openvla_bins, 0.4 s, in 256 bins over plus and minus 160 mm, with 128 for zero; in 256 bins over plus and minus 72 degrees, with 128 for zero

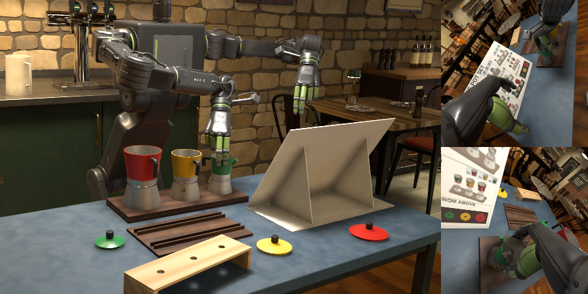R 6 33 1621, -5 97 26, -6 25 -97, 59, tips 13 8 124, 24 82 125, 7 83 125, -10 43 56, -22 42 51. L 257 -128 1783, -6 96 26, 18 -25 95, 86, tips 15 4 124, 24 -97 125, 6 -97 125, -10 -40 66, -21 -39 59. Base. Camera 567, 6 -96 -26

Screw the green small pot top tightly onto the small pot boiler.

128 128 128 128 134 130 118 129 129 128 128 128 128 128 128 128 128 128 128 128 128 128 128 128 128 128 128 128 227 128 128 128 128 128 128 128 128 128 128 128 128 128 128 128 128 128 128
